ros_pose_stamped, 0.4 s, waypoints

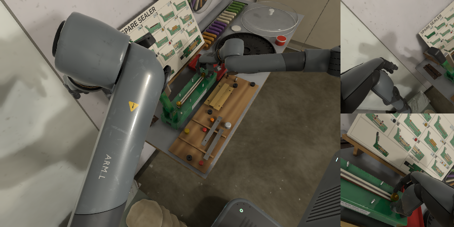R 659 -346 937, 5 2 -100, 100 -3 5, 15, tips 16 25 124, 25 68 125, 6 44 71, -13 41 64. L 584 167 1312, 0 0 -100, -100 0 0, 96, tips 17 13 122, 29 -106 123, 6 -107 125, -18 -107 121. Base. Camera 268 260 1660, 41 -37 -83, -74 -67 -7
right_pose: {position: {x: 0.6594, y: -0.3457, z: 0.9372}, orientation: {x: 0.717, y: 0.696, z: 0.026, w: 0.012}}
right_gripper: {position: 0.0149}
right_thumb: {thumb_x: 0.0165, thumb_y: 0.0247, thumb_z: 0.1235}
right_index: {index_x: 0.0254, index_y: 0.0680, index_z: 0.1250}
right_middle: {middle_x: 0.0056, middle_y: 0.0441, middle_z: 0.0709}
right_ring: {ring_x: -0.0132, ring_y: 0.0406, ring_z: 0.0635}
left_pose: {position: {x: 0.5835, y: 0.1670, z: 1.3119}, orientation: {x: -0.708, y: 0.707, z: -0.001, w: 0.000}}
left_gripper: {position: 0.0960}
left_thumb: {thumb_x: 0.0169, thumb_y: 0.0127, thumb_z: 0.1220}
left_index: {index_x: 0.0291, index_y: -0.1060, index_z: 0.1235}
left_middle: {middle_x: 0.0056, middle_y: -0.1069, middle_z: 0.1246}
left_ring: {ring_x: -0.0180, ring_y: -0.1070, ring_z: 0.1210}
base: {forward: 0.0000, left: 0.0000, turn_left: 0.000}

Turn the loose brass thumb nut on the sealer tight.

right_pose: {position: {x: 0.6597, y: -0.3468, z: 0.9382}, orientation: {x: 0.683, y: 0.730, z: 0.027, w: 0.012}}
right_gripper: {position: 0.0000}
right_thumb: {thumb_x: 0.0170, thumb_y: 0.0305, thumb_z: 0.1230}
right_index: {index_x: 0.0249, index_y: 0.0606, index_z: 0.1235}
right_middle: {middle_x: 0.0056, middle_y: 0.0439, middle_z: 0.0744}
right_ring: {ring_x: -0.0131, ring_y: 0.0400, ring_z: 0.0671}
left_pose: {position: {x: 0.5834, y: 0.1669, z: 1.3120}, orientation: {x: -0.708, y: 0.707, z: -0.001, w: 0.000}}
